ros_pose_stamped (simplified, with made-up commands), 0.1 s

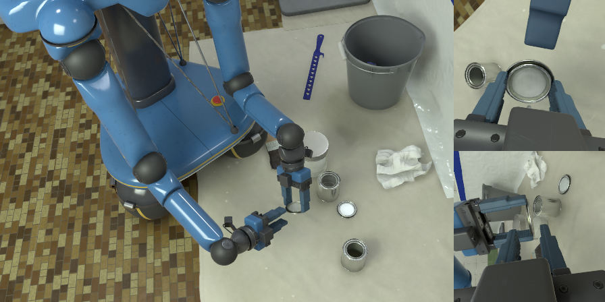R 538 32 217, -6 94 -32, 41 -27 -87, 30. L 528 101 204, 41 -26 -87, -91 -18 -37, 59. Camera 1142 -444 1576, -53 29 -80, 60 79 -11
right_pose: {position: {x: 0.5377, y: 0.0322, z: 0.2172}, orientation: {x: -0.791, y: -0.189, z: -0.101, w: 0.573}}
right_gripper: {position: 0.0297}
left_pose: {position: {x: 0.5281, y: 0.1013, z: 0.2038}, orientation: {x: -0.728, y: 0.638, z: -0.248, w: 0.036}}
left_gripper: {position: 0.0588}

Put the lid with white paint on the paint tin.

right_pose: {position: {x: 0.5357, y: 0.0579, z: 0.2079}, orientation: {x: -0.791, y: -0.189, z: -0.101, w: 0.573}}
left_pose: {position: {x: 0.5282, y: 0.0978, z: 0.2054}, orientation: {x: -0.727, y: 0.638, z: -0.253, w: 0.035}}
left_gripper: {position: 0.0461}
